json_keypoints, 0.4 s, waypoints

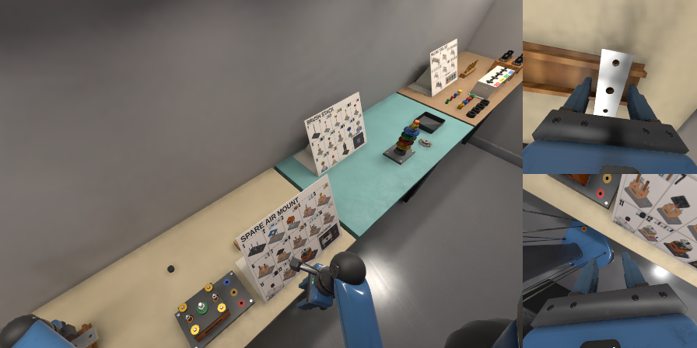R 302 -151 1013, 5 30 -95, 95 -31 -5, 44. L 277 548 856, -1 0 -100, 84 54 -1, 64. Base. Camera 109 -8 1765, 67 -7 -74, -11 -99 0
{"right": {"points": [296.2, -187.8, 1126.8, 272.0, -141.4, 1014.2, 332.6, -161.1, 1011.1]}, "left": {"points": [277.5, 547.9, 976.4, 311.9, 570.3, 856.2, 241.6, 525.1, 856.7]}, "base": [0.0, 0.0, 0.000]}

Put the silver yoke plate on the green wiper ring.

{"right": {"points": [296.0, -188.3, 1126.8, 271.8, -141.8, 1014.2, 332.4, -161.5, 1011.1]}, "left": {"points": [276.7, 546.7, 976.6, 294.4, 558.5, 856.5, 257.8, 534.9, 856.7]}}
